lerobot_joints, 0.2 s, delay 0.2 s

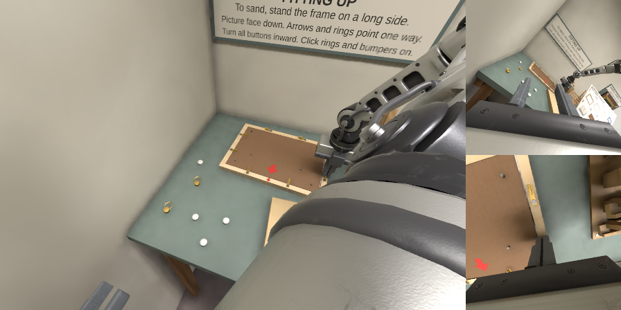R joints 20 109 -82 103 -76 28 57, 161 -559 35, 0 0 -100, -94 -33 0, 2. L joints -29 9 -7 124 92 -58 -52, 283 19 151, 35 -93 0, -78 -30 55, 49. Torso joints 486. Base. Head -47 46. Camera 94 -59 540, 47 -51 -72, -73 -68 0
{"right_j1.pos": 19.7, "right_j2.pos": 109.0, "right_j3.pos": -81.6, "right_j4.pos": 102.8, "right_j5.pos": -75.7, "right_j6.pos": 28.4, "right_j7.pos": 57.4, "right_grip.pos": 2, "left_j1.pos": -28.8, "left_j2.pos": 9.2, "left_j3.pos": -7.3, "left_j4.pos": 123.8, "left_j5.pos": 92.0, "left_j6.pos": -58.1, "left_j7.pos": -52.0, "left_grip.pos": 44, "t1.pos": 485.6, "forward.pos": 0.0, "left.pos": 0.0, "turn_left.pos": 0.0, "pan.pos": -47.3, "tilt.pos": 45.9}

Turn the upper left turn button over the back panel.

{"right_j1.pos": 21.1, "right_j2.pos": 108.0, "right_j3.pos": -81.1, "right_j4.pos": 103.1, "right_j5.pos": -78.7, "right_j6.pos": 30.1, "right_j7.pos": 28.2, "right_grip.pos": 0, "left_j1.pos": -28.7, "left_j2.pos": 9.2, "left_j3.pos": -7.4, "left_j4.pos": 123.8, "left_j5.pos": 91.8, "left_j6.pos": -58.1, "left_j7.pos": -51.9, "left_grip.pos": 44, "t1.pos": 485.4, "forward.pos": 0.0, "left.pos": 0.0, "turn_left.pos": 0.0, "pan.pos": -47.3, "tilt.pos": 45.9}
